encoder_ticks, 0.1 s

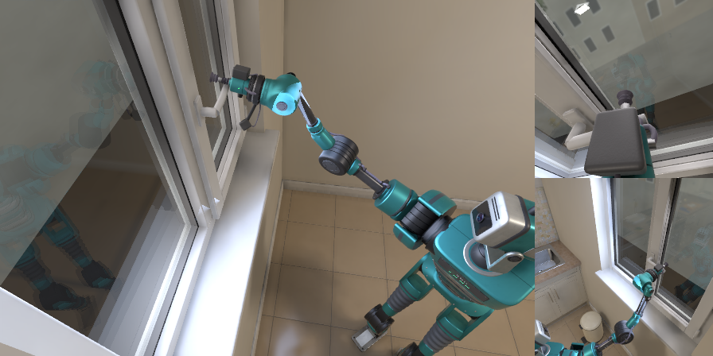R joints 152 58 -53 44 -156 52 -163, 434 -640 1540, 66 -73 18, -70 -68 -22, 40. Torso joints 436. Camera 706 -7 1964, -36 -54 -77, -81 58 -3
3783,2706,1447,2551,272,2637,194,40,436

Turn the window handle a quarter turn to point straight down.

3752,2727,1438,2561,285,2655,201,40,435
